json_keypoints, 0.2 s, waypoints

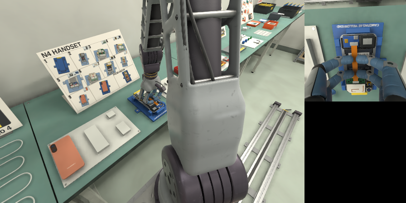R 662 -199 32, 0 -1 -100, 1 100 -1, 4, tips 18 -11 129, 18 9 130, -18 10 130, -18 -11 130. Camera 288 135 519, 53 -48 -70, -67 -74 0
{"arm": {"points": [662.0, -197.9, 152.3, 661.8, -210.9, 32.4, 662.1, -186.5, 32.2], "thumb": [18.4, -11.1, 129.4], "index": [18.4, 9.4, 129.5], "middle": [-18.4, 9.8, 129.6], "ring": [-18.4, -10.5, 129.6]}}

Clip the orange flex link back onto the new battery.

{"arm": {"points": [661.3, -198.6, 154.9, 661.2, -209.4, 35.0, 661.4, -189.4, 34.9], "thumb": [18.4, -10.6, 129.0], "index": [18.4, 7.4, 128.1], "middle": [-18.4, 7.2, 128.3], "ring": [-18.4, -7.4, 128.3]}}
